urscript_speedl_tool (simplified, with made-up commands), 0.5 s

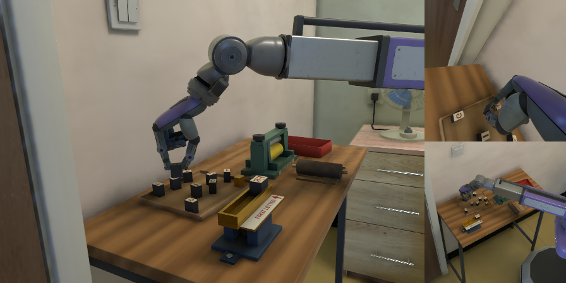R -80 195 633, 1 100 0, -100 1 5, 2, tips 15 31 121, 16 63 122, 7 33 79, -8 29 72, -16 31 62. Base. Camera 285, -1 24 97, 100 4 0

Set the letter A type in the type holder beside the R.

speedl(in_tool([0.131, -0.168, -0.051, 0.17, 0.03, 0.56]), a=5)
rq_move(255)
set_thumb([0.000, 0.000, 0.000])
set_index([0.000, 0.000, 0.000])
set_middle([0.000, -0.002, -0.010])
set_ring([0.000, -0.003, -0.009])
set_little([-0.002, 0.002, -0.006])
set_base([0.000, 0.000, 0.000])
